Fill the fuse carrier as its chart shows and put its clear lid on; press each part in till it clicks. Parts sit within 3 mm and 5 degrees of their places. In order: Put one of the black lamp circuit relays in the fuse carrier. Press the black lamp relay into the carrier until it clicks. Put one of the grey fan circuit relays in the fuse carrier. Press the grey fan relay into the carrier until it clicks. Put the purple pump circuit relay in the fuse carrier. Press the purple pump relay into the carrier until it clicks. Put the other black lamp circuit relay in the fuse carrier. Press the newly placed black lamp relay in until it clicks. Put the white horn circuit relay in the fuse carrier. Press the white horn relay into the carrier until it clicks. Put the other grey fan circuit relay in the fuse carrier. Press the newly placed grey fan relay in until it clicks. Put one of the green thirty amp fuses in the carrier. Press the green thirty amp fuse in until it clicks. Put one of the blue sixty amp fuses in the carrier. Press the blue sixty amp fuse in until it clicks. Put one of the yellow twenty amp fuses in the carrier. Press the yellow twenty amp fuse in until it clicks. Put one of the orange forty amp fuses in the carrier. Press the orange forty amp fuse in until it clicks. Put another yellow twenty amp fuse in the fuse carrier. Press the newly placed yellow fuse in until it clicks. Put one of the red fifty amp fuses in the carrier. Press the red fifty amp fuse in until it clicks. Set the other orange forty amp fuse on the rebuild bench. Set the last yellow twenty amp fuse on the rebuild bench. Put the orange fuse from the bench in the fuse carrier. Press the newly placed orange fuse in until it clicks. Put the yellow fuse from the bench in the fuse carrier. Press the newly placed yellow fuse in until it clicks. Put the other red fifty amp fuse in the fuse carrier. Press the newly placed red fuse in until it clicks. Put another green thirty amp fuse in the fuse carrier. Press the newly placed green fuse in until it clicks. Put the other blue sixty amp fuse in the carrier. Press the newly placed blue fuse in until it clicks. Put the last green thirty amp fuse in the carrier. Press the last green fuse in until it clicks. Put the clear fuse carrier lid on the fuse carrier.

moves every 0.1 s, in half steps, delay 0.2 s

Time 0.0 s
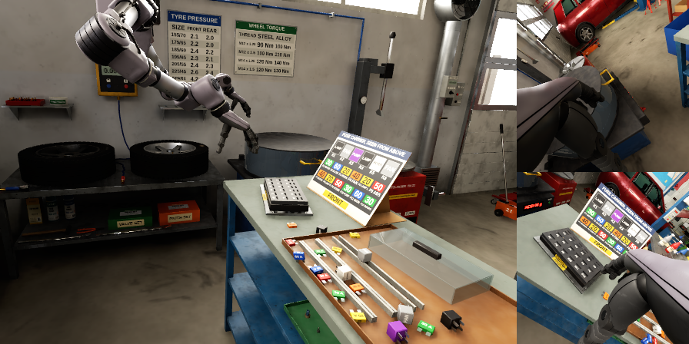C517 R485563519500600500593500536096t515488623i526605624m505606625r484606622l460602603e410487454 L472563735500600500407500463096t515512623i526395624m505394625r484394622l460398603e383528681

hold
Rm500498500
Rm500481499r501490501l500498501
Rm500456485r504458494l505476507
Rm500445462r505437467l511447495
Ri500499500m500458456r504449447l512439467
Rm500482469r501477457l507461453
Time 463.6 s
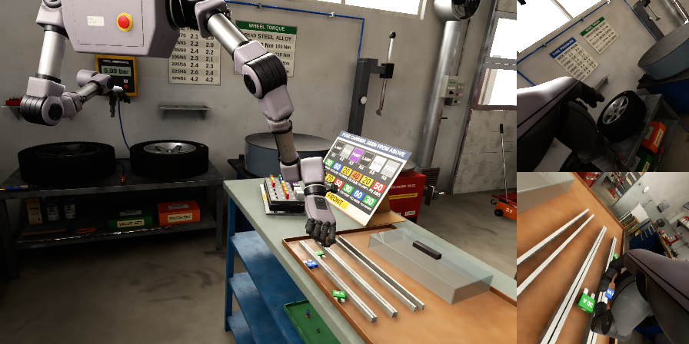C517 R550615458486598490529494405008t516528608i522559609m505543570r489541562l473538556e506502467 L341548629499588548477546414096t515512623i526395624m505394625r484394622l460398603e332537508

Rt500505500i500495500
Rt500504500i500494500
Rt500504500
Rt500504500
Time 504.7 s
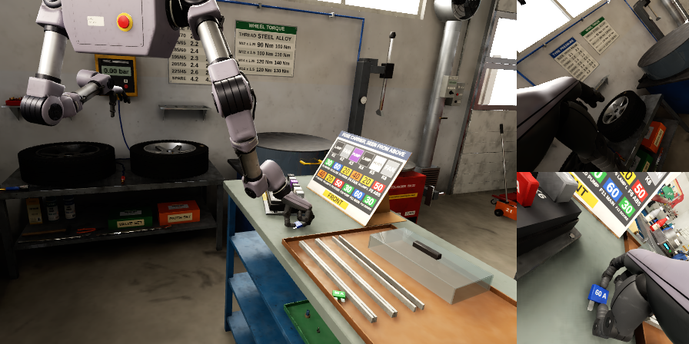C517 R543625503509598485599493515016t513525607i523566610m505544566r488541559l473539553e485516465 L342548629499588548477546414096t515512623i526395624m505394625r484394622l460398603e332537508

Rl500500503
R500498500t500501500m500500502
R500490500t500502500r500500501
R500480500m500500501
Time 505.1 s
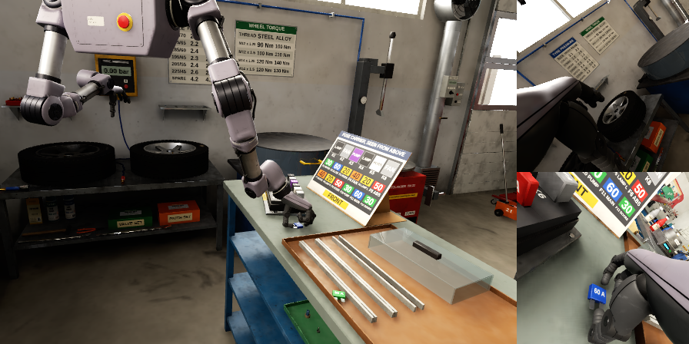C517 R543625503509598485599493515024t515519608i523572609m505543573r489540565l473538558e485516465 L342548629499588548477546414096t515512623i526395624m505394625r484394622l460398603e332537508

R500466500
R500460500500502500500
R502472500500518500500
R502488502500534500500
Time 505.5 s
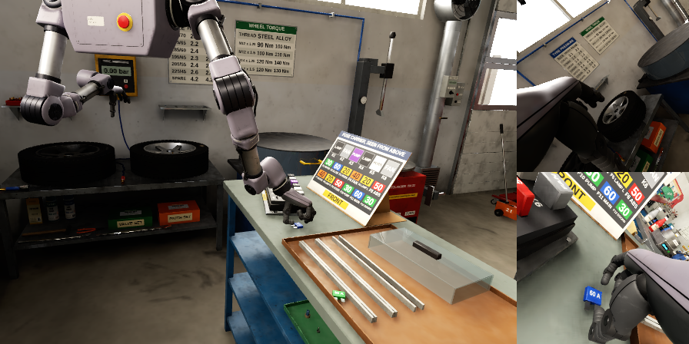C517 R542621503509598485599493515023t515521608i523572609m505543574r489540566l473538560e487513463 L341548629499588548477546414096t515512623i526395624m505394625r484394622l460398603e332537508

R505498505498552500500
R505500503494562501500
R505500503490568503500
R501498506489570506500
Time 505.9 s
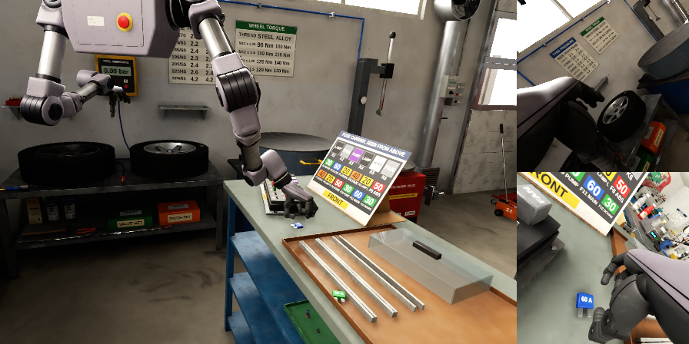C517 R543618503506598483600493494022t515521608i523572609m505543574r489540566l473538560e489513463 L341548629499588548477546414096t515512623i526395624m505394625r484394622l460398603e332537508

R501498508487572508500
R499496510485574510500
R497496510484574512500
R496494511484570512500
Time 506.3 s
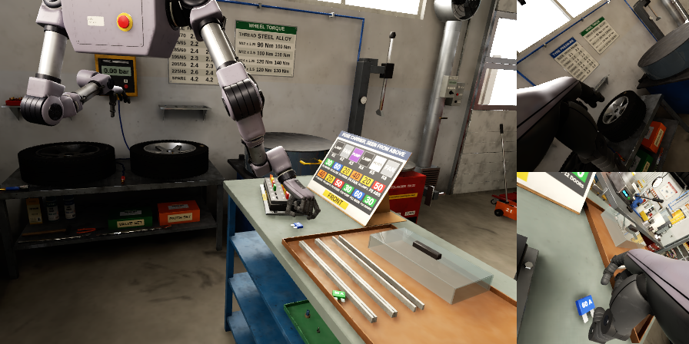C517 R543617504493597477586495449022t515521608i523572609m505543574r489540566l473538560e492519473 L342548629499588548477546414096t515512623i526395624m505394625r484394622l460398603e332537508

R491496509484568512500
R490498512486566512500
R489502510487558510500
R489502508491546507500
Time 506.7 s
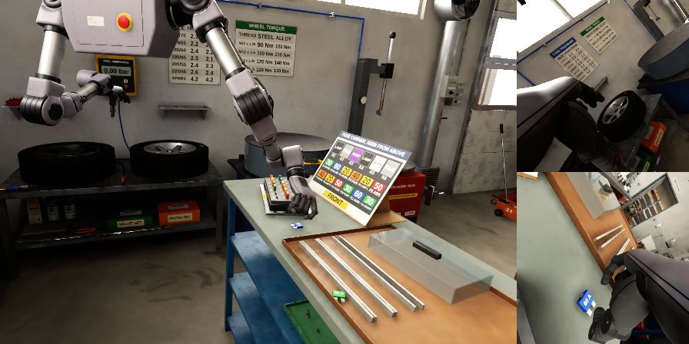C517 R541616506473593476551493414022t515521608i523572609m505543574r489540566l473538560e499523488 L342548629499588548477546414096t515512623i526395624m505394625r484394622l460398603e332537508

R492502503495528505500
hold
hold
hold
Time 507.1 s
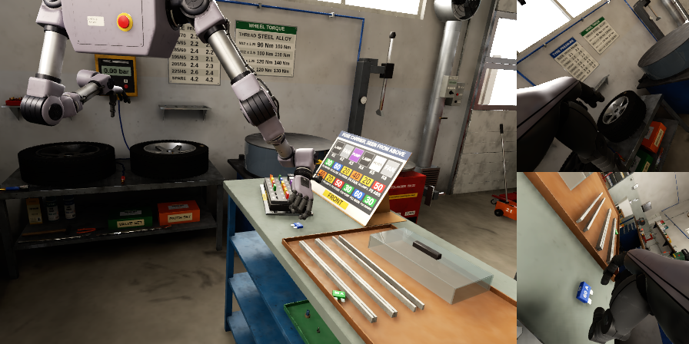C517 R538617508461590482522490403022t515521608i523572609m505543574r489540566l473538560e502525498 L342548629499588548477546415096t515512623i526395624m505394625r484394622l460398603e332537508

R506514497500494500500
R511528494500488502500
R511534492
R513530492
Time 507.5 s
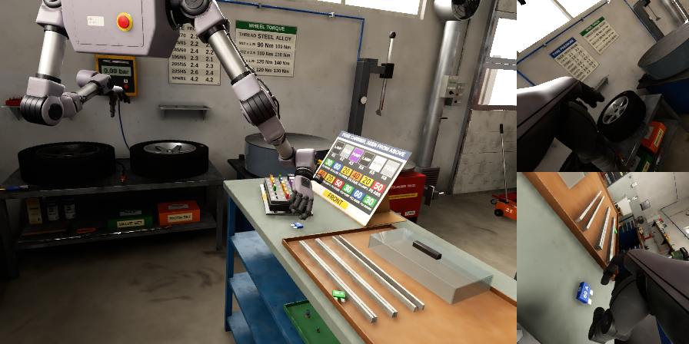C517 R539617507461590481522489403022t515521608i523572609m505543574r489540566l473538560e502526499 L342548629499588548477546414096t515512623i526395624m505394625r484394622l460398603e332537508

R511524492
R508520497
R504516497
R500510500
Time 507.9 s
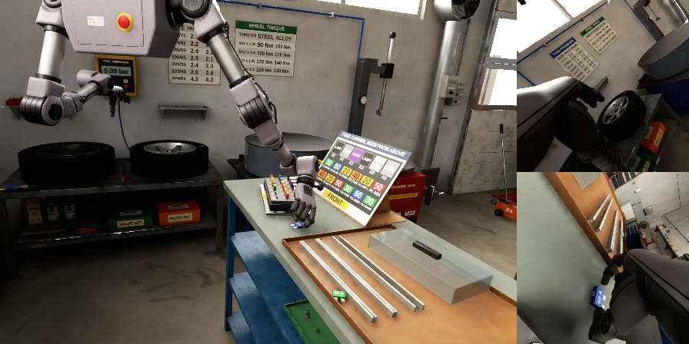C517 R541624506460589480526490404022t515521608i523572609m505543574r489540566l473538560e500529507 L342548629499588548477546414096t515512623i526395624m505394625r484394622l460398603e332537508

R500506500t501500501
hold
hold
Rt503500502
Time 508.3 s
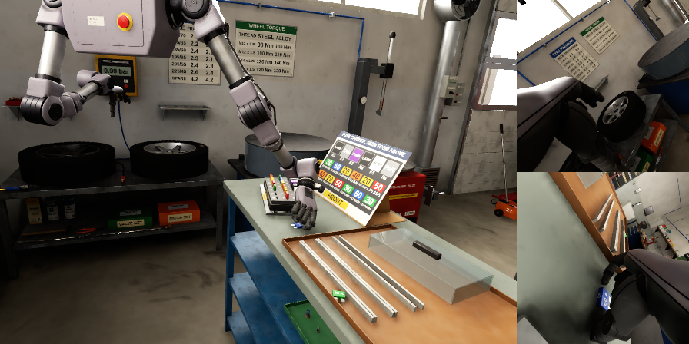C517 R542625506461590480526490404022t514521607i523572609m505543574r489540566l473538560e499530510 L342548629499588548477546414096t515512623i526395624m505394625r484394622l460398603e332537508

Rt503501501i500499501
Rt502505501i499496501
hold
Ri500495500
R494506501i499495500
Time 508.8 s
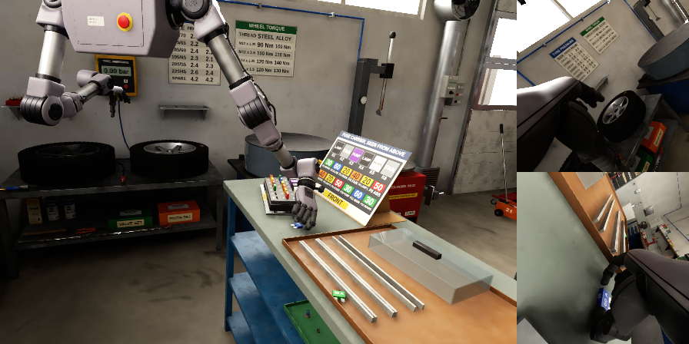C517 R542625506461590480526490404019t514523608i523570609m505543574r489540566l473538560e499530510 L342548629499588548477546414096t515512623i526395624m505394625r484394622l460398603e332537508

Ri500495500
Rt502499500i500500501
Rt502500500i500499500
Rt502503499i500497498m500500497r500500497l500500498
Rt502505499i500495498
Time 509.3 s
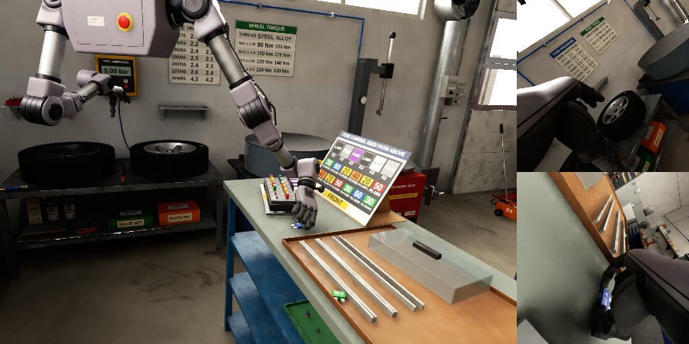C517 R542625506461590480526490404015t514525608i523566609m505543574r489540566l473538560e499530510 L342548629499588548477546414096t515512623i526395624m505394625r484394622l460398603e332537508

Rm500500497r500500497l500500497
R496498499t502505500i500494499m500500497r500500497
R496492499m500500497l500500498
R498482498i499493498m500500497r500500497l500500498
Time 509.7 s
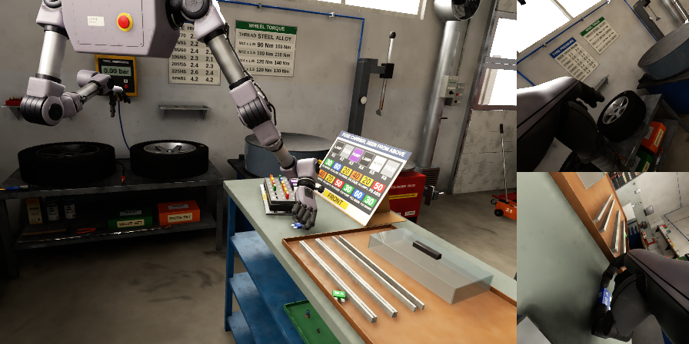C517 R542625506461590480526490404014t514526607i523565608m505544571r489540563l473538557e499530511 L342548629499588548477546414096t515512623i526395624m505394625r484394622l460398603e332537508

R500472500t501504499i500496499m500500497r500500497l500500498
R502460498t500502499i500498499m500500497l500500498
R502454498t500503499i500497499r500501499l500501498
R500468500i500496499m500501498r500502499
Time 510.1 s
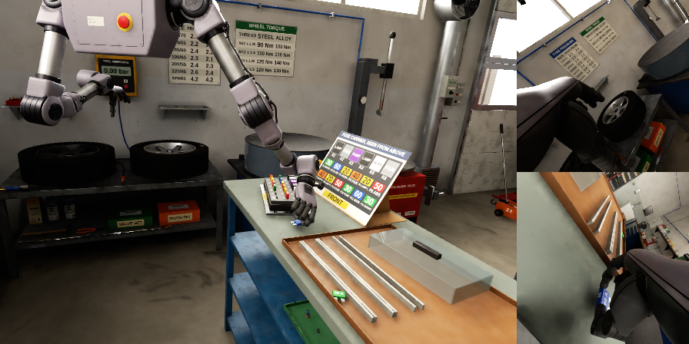C517 R541621506461590480526489404014t515526608i523565609m505544567r489540559l473538555e500528505 L342548629499588548477546414096t515512623i526395624m505394625r484394622l460398603e332537508

R500486500t501504499i500495498l500501499
Rt501503499m500501498r500501499l500501499
Rt501502499i500497499m500500499
Rm500500501r500500501
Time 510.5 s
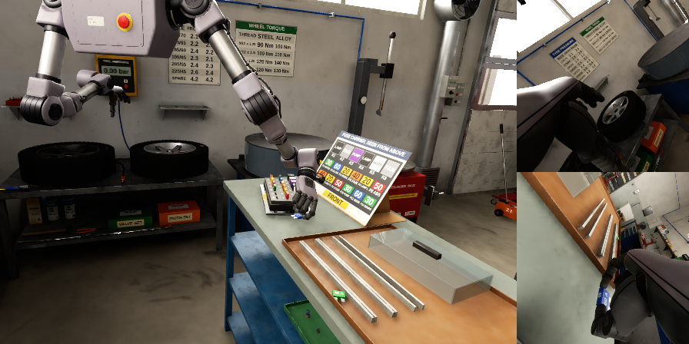C517 R541616506461590480526490404014t515526608i523565610m505545565r488542558l473539553e503524498 L341548629499588548477546414096t515512623i526395624m505394625r484394622l460398603e332537508

Rt500502499m500499502l500500501
R498498502499494504500t500504499i499495498m500500502
R499494506499486510500t500508497i499492496
R497490508498478516500t501508497i499491496m500501499r500500499l500500499
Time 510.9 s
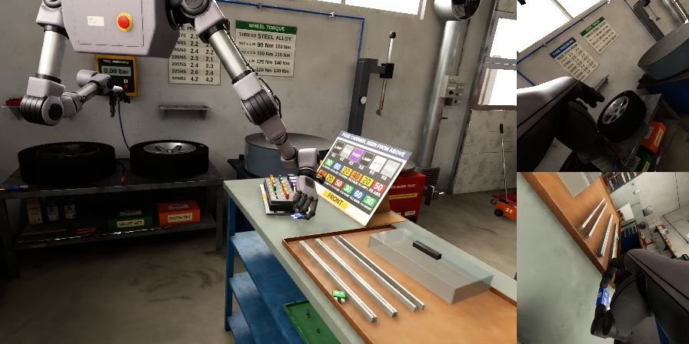C517 R542616506461590479526490404014t515526608i523565610m505544565r488542558l472540553e503524498 L342548629499588548477546414096t515512623i526395624m505394625r484394622l460398603e332537508

R497488508499472520500t501509497i499491496m500500498r500501498
R496488511498470525500l500501498
R496488511498470525500m500500498
R496488513498470525500t502510497i499490496r500500499
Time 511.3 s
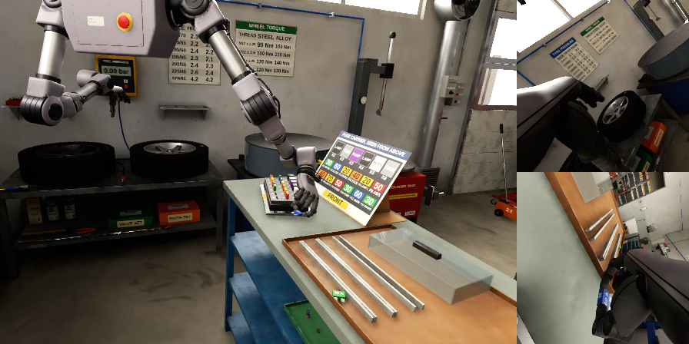C517 R541614507454584472543493410014t513526608i522564609m505545564r488543557l472540552e503525499 L342548629499588548477546414096t515512623i526395624m505394625r484394622l460398603e332537508

R496488511498470525500t502509497i499491496
R494488511498470525500t503510497i499490496
R496486511498470525500t502509497i499491496
R496486511498470525500
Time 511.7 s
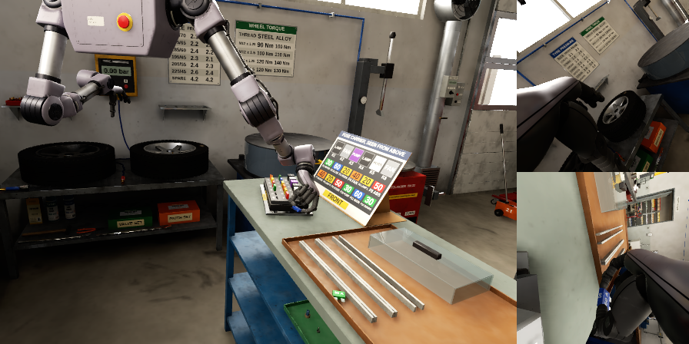C517 R540611509447575460561501421014t513526608i522564609m505545563r488543556l472541551e502526500 L342548629499588548477546414096t515512623i526395624m505394625r484394622l460398603e332537508

R496488511498470525500t502509497
R494488511498470525500
R494488513496470525500
R494488513496470525500
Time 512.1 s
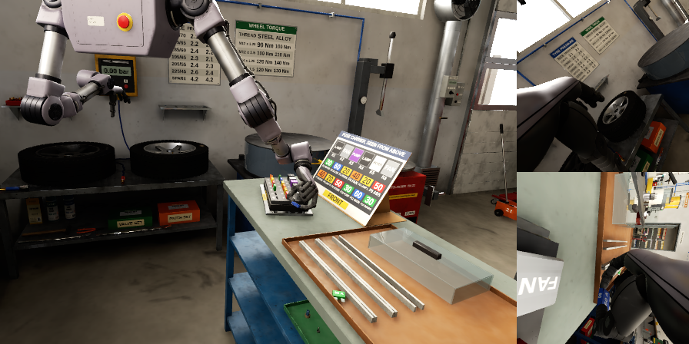C517 R539608510445564447576512436014t513526608i522564610m505545563r488543556l472541551e500527501 L342548629499588548477546414096t515512623i526395624m505394625r484394622l460398603e332537508

R494488513496472525500
R493488509496472525500
R494488511496470525500
R492490511496470525500
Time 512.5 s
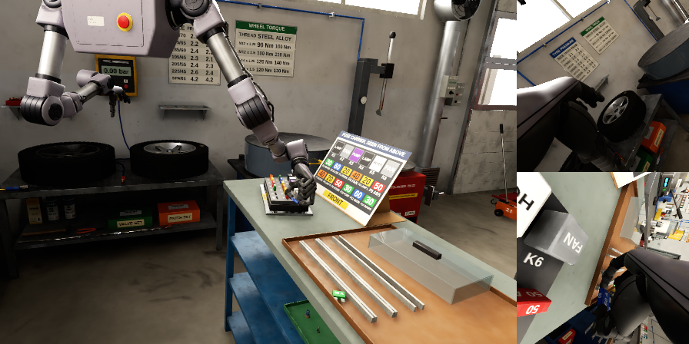C517 R537604512447553434584524452014t514526608i522564610m505545563r488543556l472541551e499528502 L341548629499588548477546414096t515512623i526395624m505394625r484394622l460398603e332537508

R492490513496472525500
R492488513494472525500
R492488513494472525500
R492488511494472525500
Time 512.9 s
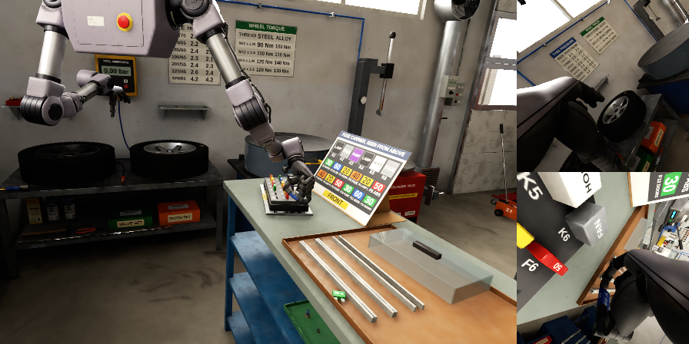C517 R536602514454542422587538469014t514526608i522564610m505545563r488543556l472541551e497530502 L342548629499588548477546414096t515512623i526395624m505394625r484394622l460398603e332537508

R492488511494470525500
R492488511494470525500
R492490511492472525500
R492490511492472525500
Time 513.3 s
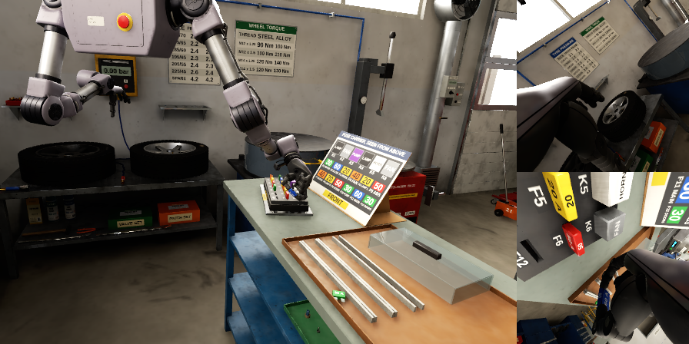C517 R535599517465530411584553485014t514526608i522564610m505545563r488543556l472541551e494531503 L342548629499588548477546414096t515512623i526395624m505394625r484394622l460398603e332537508

R492490513492472525500
R492490511491472523500
R492492511491472523500
R490492512490472526500
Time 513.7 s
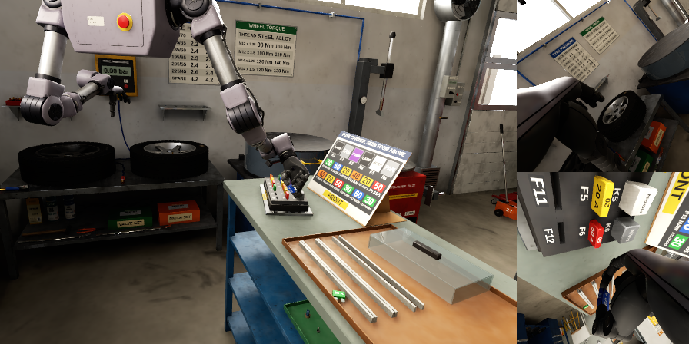C517 R534596519479520404575567497014t514526608i522564610m505545563r488543556l472541551e491533503 L342548629499588548477546414096t515512623i526395624m505394625r484394622l460398603e332537508

R492492511489472524500
R492492511489472524500
R490492512489474524500
R491492509487474524500
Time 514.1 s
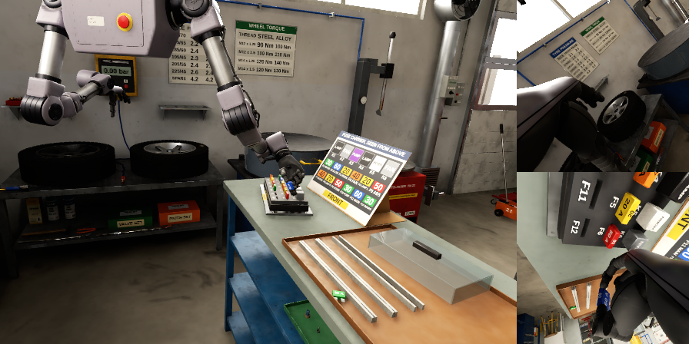C517 R533594521496511401562578506014t514526608i522564610m505545563r488543556l472541551e488534503 L342548629499588548477546414096t515512623i526395624m505394625r484394622l460398603e332537508

R492494511487472524500
R491494509487474524500
R491494509487474524500
R491496509485474524500
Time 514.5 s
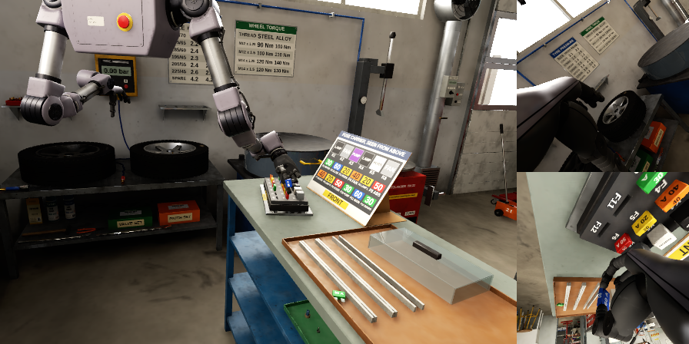C517 R532592523514503401546588510014t514526608i522564610m505545563r488543556l472541551e485536504 L342548629499588548477546414096t515512623i526395624m505394625r484394622l460398603e332537508

R491498509485474524500
R493498507488480518500
hold
R498500500498496502500
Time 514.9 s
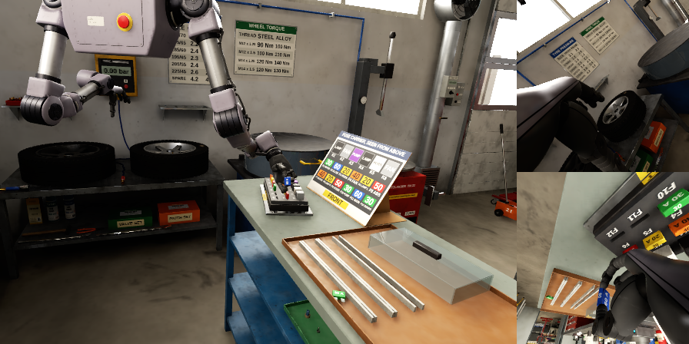C517 R530591525532498405528596507014t514526608i522564610m505545563r488543556l472541551e481537504 L341548629499588548477546414096t515512623i526395624m505394625r484394622l460398603e332537508

hold
R500500500
R498500500497496505500
R497498505492486513500
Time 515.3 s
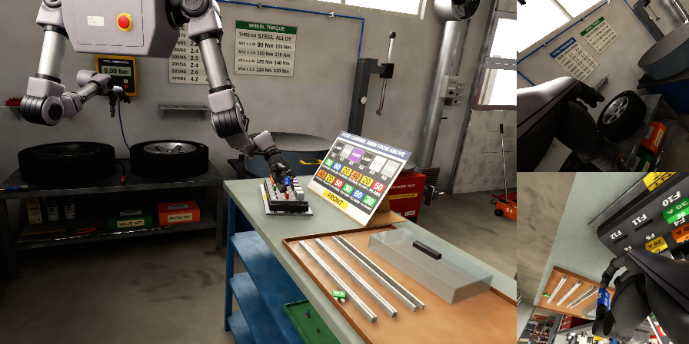C517 R530591526535497406526596507014t514526608i522564610m505545563r488543556l472541551e480538504 L342548629499588548477546414096t515512623i526395624m505394625r484394622l460398603e332537508

R493498507487478520500
R491498509485474522500
R491500509483474523500
R491500509483476523500
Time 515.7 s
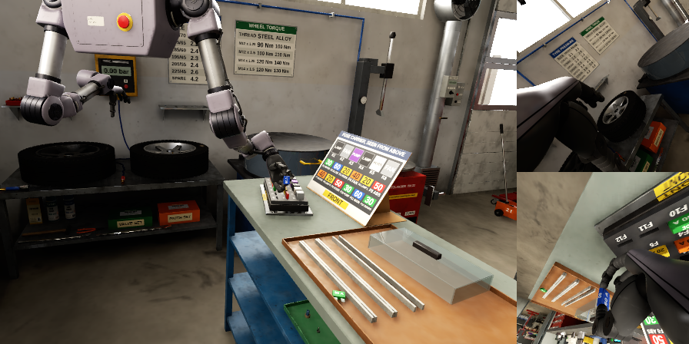C517 R530591527545495411516599503014t514526608i522564610m505545563r488543556l472541551e478538504 L342548629499588548477546414096t515512623i526395624m505394625r484394622l460398603e332537508

R491500509485478520500
R493500509486478518500
R493502507484478518500
R493502507484478518500
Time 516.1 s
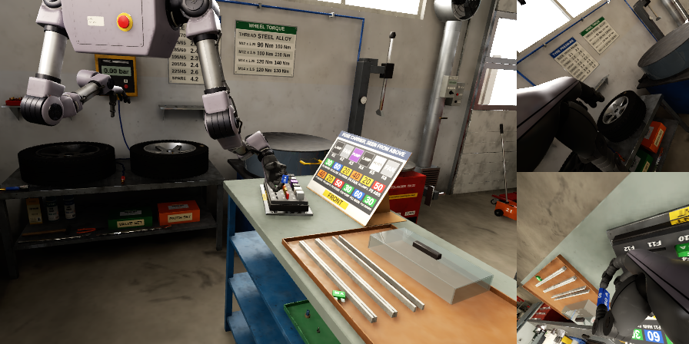C517 R529591529560494421501600493014t514526608i522564610m505545563r488543556l472541551e474539504 L342548629499588548477546414096t515512623i526395624m505394625r484394622l460398603e332537508

R493502509483476521500
R495502509483476521500
R493502509481476521500
R493504509483476521500
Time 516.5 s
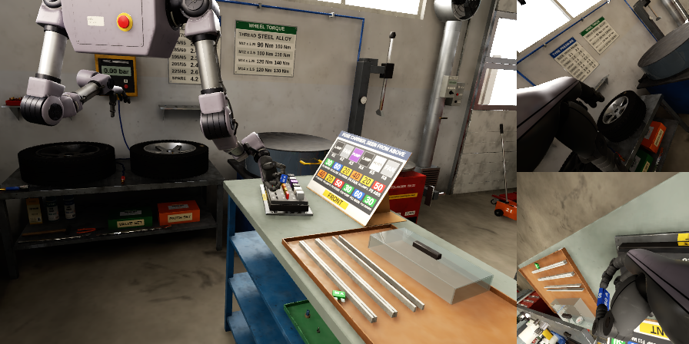C517 R528591531573495432489598481014t514526608i522564610m505545563r488543556l472541551e471540504 L342548629499588548477546414096t515512623i526395624m505394625r484394622l460398603e332537508

R494504511483476521500
R494504511483476519500
R494502511481476519500
R495502509481476519500
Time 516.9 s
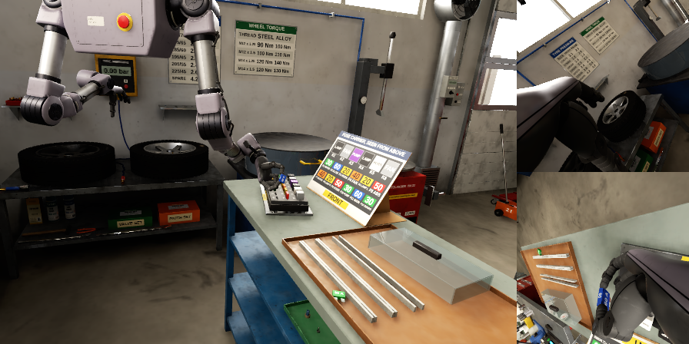C517 R527592534584499446479592466014t514526608i522564610m505545563r488543556l472541551e468540504 L342548629499588548477546414096t515512623i526395624m505394625r484394622l460398603e332537508

R495504509481476519500
R495506509481476519500
R496504511481476519500
R497504510481476519500
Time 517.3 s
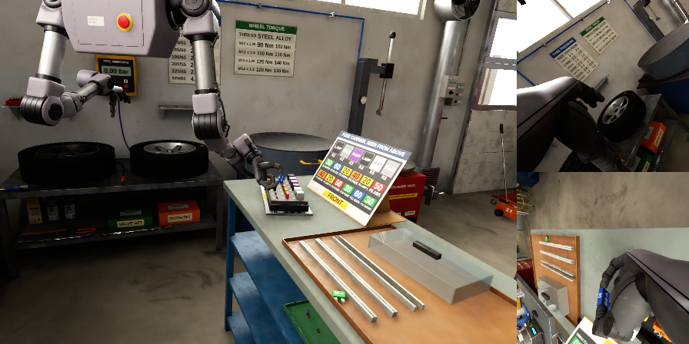C517 R526593536592505461475583450014t514526608i522564610m505545563r488543556l472541551e465541504 L342548629499588548477546414096t515512623i526395624m505394625r484394622l460398603e332537508

R496504511481474519500
R496504511481474519500
R496504513481474519500
R498504512480476517500
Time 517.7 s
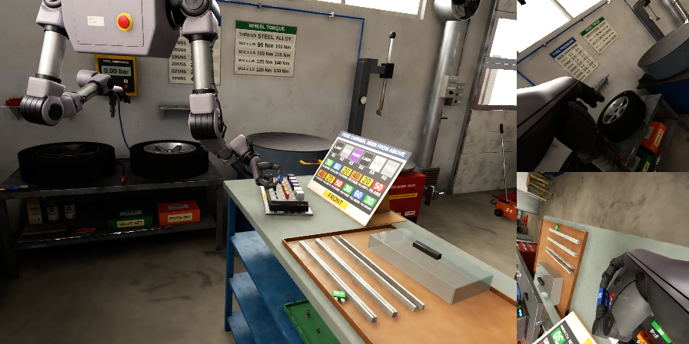C517 R525594539596513477474571435014t514526608i522564610m505545563r488543556l472541551e462541503 L342548629499588548477546414096t515512623i526395624m505394625r484394622l460398603e332537508

R498506512480476517500
R496506511478476517500
R496506513478474517500
R498506512478474517500
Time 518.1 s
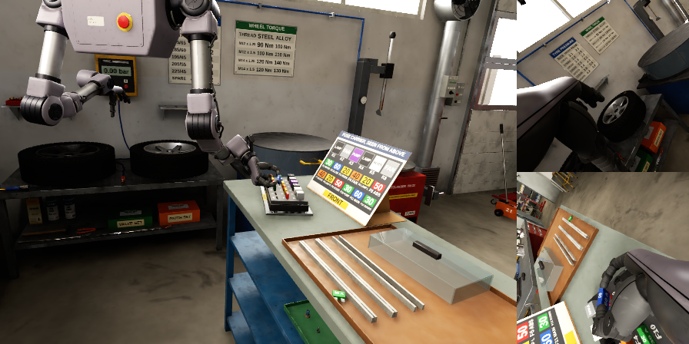C517 R525596542597523491479558421014t514526608i522564610m505545563r488543556l472541551e460541502 L342548629499588548477546414096t515512623i526395624m505394625r484394622l460398603e332537508

R498506512480474515500
R498504512480476515500
R498504512480476515500
R500504514482478515500
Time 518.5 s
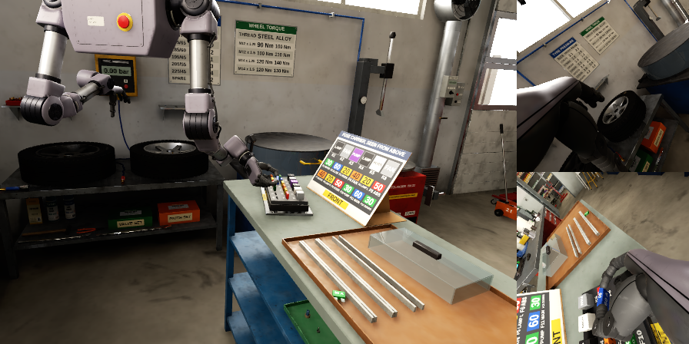C517 R524597545594534504488543411014t514526608i522564610m505545563r488543556l472541551e458541501 L342548629499588548477546414096t515512623i526395624m505394625r484394622l460398603e332537508

R499512510486482512500
R499524504
R500532500
R500530500
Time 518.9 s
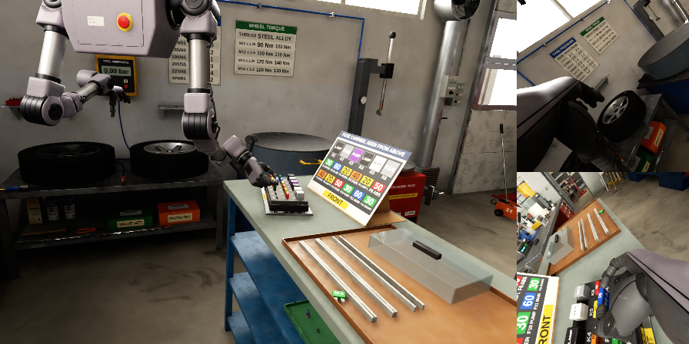C517 R524600548589544512497531405014t514526608i522564610m505545563r488543556l472541551e457541500 L342548629499588548477546414096t515512623i526395624m505394625r484394622l460398603e332537508

R500520500500500500500
hold
R500502500
hold
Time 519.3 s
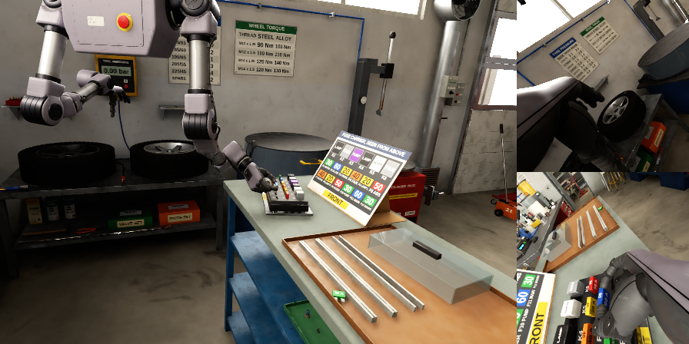C517 R524605548589544512498531405014t514526608i522564610m505545563r488543556l472541551e457541503 L341548629499588548477546414096t515512623i526395624m505394625r484394622l460398603e332537508

hold
R500506500
R498514500
R498516500
R500512500
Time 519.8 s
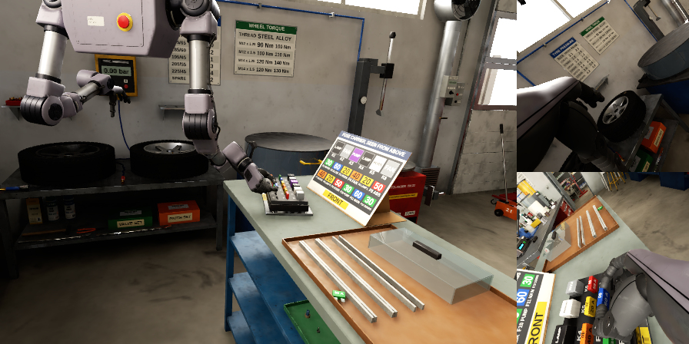C517 R524606548589544512498531405014t514526608i522564610m505545563r488543556l472541551e457541503 L342548629499588548477546414096t515512623i526395624m505394625r484394622l460398603e332537508

R500512500
R498512500
R496514499
R496514501t502511497i499488494
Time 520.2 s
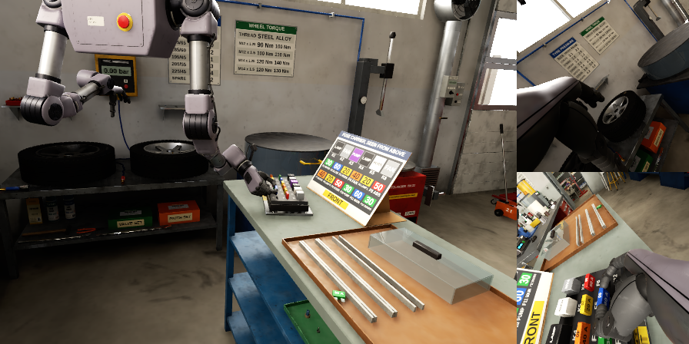C517 R524608548589543512498531405014t514526608i522564610m505545563r488543556l472541551e457542505 L342548629499588548477546414096t515512623i526395624m505394625r484394622l460398603e332537508

R498510500t501513496i499486493
R500504502t501515495i499485492
R502500502t501517494i499483490
Rt501519493i498481489
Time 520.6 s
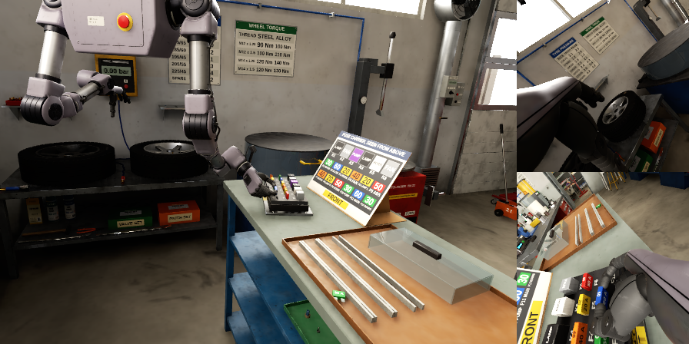C517 R523609548589543512498531405014t516526608i522564609m505545563r488543556l472541551e457542505 L342548629499588548477546414096t515512623i526395624m505394625r484394622l460398603e332537508

R500502502t502520493
hold
Rt502515495i499485492
Rt500505499i499494498
Rt500499500i500500501
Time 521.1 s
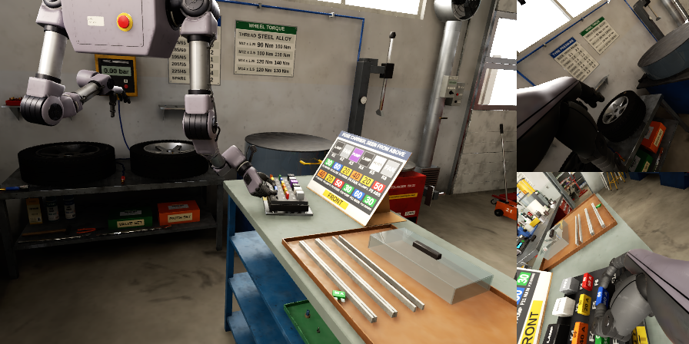C517 R523609548589544512498531405013t515527608i522564609m505545563r488543556l472541551e457542505 L342548629499588548477546414096t515512623i526395624m505394625r484394622l460398603e332537508

Ri500501500
Rt500499500
Rt499498500i500501499
Rt499496500i500503499
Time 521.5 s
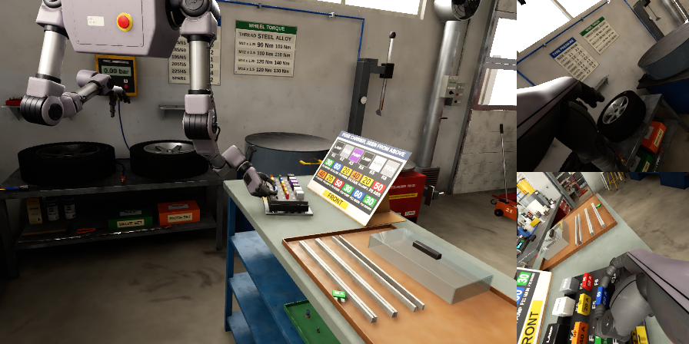C517 R523609548589544512498531405015t516525608i523566610m505545563r488543556l472541551e457542505 L342548629499588548477546414096t515512623i526395624m505394625r484394622l460398603e332537508

Rt499493501i501507500m500499503r500499503l500499502
Rt499492501m500499507r500498506l501498505
Ri501503501m500498507r500497507l501497506
R500498502t498495500m500500506r500499506l500498505
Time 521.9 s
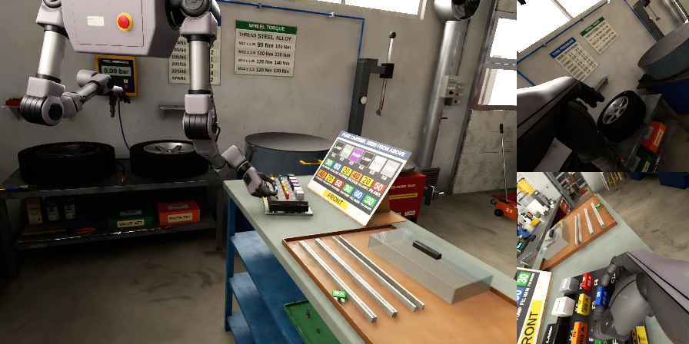C517 R523609548589544512498531405021t516521608i523571609m505544564r488542557l472540552e457542505 L342548629499588548477546414096t515512623i526395624m505394625r484394622l460398603e332537508

R500486502m500500505r500500504l500499504
R500472502
R500468500t500502500i500500499r500500502
R500472502t501504500
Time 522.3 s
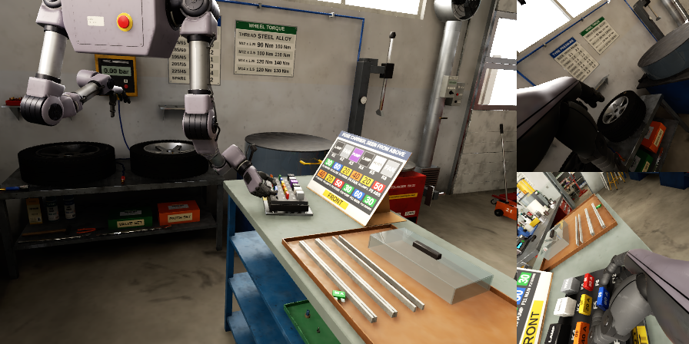C517 R523607548589544512498532405027t515516608i523572610m505543573r489540565l473537559e457542505 L341548629499588548477546414096t515512623i526395624m505394625r484394622l460398603e332537508

R503484520t501504500
R505494538
R504500540
R502504530
